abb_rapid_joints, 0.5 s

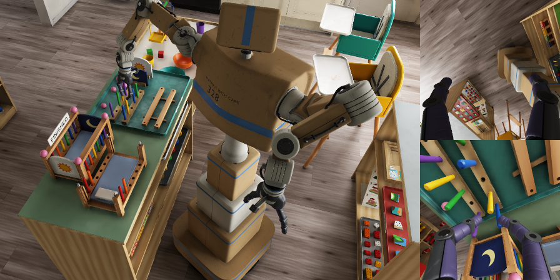R joints 65 104 -120 91 -25 7 -11, 132 -643 157, 18 0 -98, 0 100 0, 26, tips 0 -22 146, 0 21 147. L joints -19 146 15 119 -48 37 -118, 324 373 455, 0 0 -100, 0 -100 0, 126, tips 0 75 146, 0 -74 147. Torso joints 698. Base. Camera 861 604 1439, -49 -43 -76, -69 72 4
T_ROB_R: MoveAbsJ [64.6,103.7,-119.8,91.3,-25.2,6.7,-10.5], vmax, fine, tool0;
T_ROB_R: g_MoveTo 26.1;
T_ROB_R: Set_thumb [0.0,-21.7,146.3];
T_ROB_R: Set_index [0.0,21.0,146.9];
T_ROB_L: MoveAbsJ [-18.6,146.3,15.3,119.5,-47.8,37.1,-118.0], vmax, fine, tool0;
T_ROB_L: g_MoveTo 126.1;
T_ROB_L: Set_thumb [0.0,74.5,146.0];
T_ROB_L: Set_index [0.0,-74.1,146.5];
Set_torso [697.7];
Set_base [0.0,0.0,0.0];

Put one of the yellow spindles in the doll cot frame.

T_ROB_R: MoveAbsJ [62.5,95.4,-130.9,85.2,-11.4,7.9,-5.1], vmax, fine, tool0;
T_ROB_R: g_MoveTo 11.8;
T_ROB_R: Set_thumb [0.0,-15.6,145.9];
T_ROB_R: Set_index [0.0,13.3,146.1];
Set_base [0.1,0.1,0.0];
